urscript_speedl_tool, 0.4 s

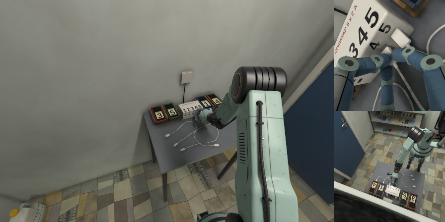R 225 661 640, -23 61 76, 27 79 -55, 7, tips 0 -6 143, 13 4 146, -13 2 145. Base. Camera 713, 0 70 71, 100 0 0

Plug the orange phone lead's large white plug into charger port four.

speedl(in_tool([0.000, 0.002, 0.005, 0.14, 0.01, 0.01]), a=5)
rq_move(255)
set_thumb([0.000, 0.000, 0.000])
set_index([0.000, 0.000, 0.000])
set_middle([0.000, 0.000, 0.000])
set_base([0.000, 0.000, 0.000])
